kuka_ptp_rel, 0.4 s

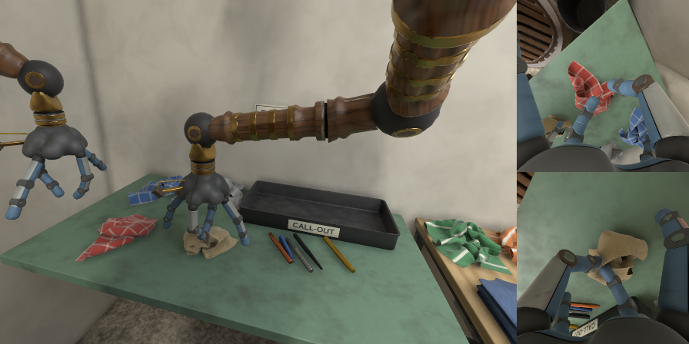R joints 18 64 -108 102 59 -80 91, 501 78 68, 0 0 -100, 100 1 0, 0, tips 0 -14 175, 115 0 177, 0 4 171, -115 0 177. L joints 81 96 -127 129 69 -58 -28, 427 437 158, 0 0 -100, -18 98 0, 29, tips 0 25 179, 146 0 157, 0 -24 179, -146 0 157. Torso joints 479. Base. Camera -42 -196 485, 90 22 -36, 26 -96 6

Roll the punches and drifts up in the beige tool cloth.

R: PTP_REL {A1 0.23, A2 -2.55, A3 -3.89, A4 1.99, A5 -4.03, A6 1.16, A7 3.99}
L: PTP_REL {A1 -0.06, A2 -0.16, A3 -0.12, A4 -0.13, A5 -0.16, A6 0.02, A7 0.03}
L: GRIP(29.3)
SET_torso({t1 1.6})
